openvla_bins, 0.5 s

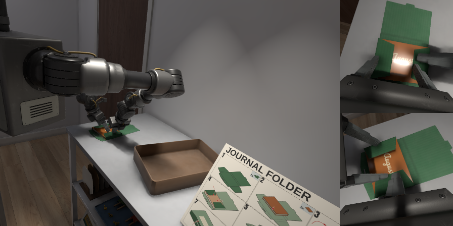R -316 98 1127, -47 55 68, 76 -13 63, 0. L -382 78 1144, 21 74 64, 69 35 -63, 88. Base. Camera 561, 14 -93 -35

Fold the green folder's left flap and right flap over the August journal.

128 128 128 128 128 128 0 131 137 115 127 128 128 205 128 128 128
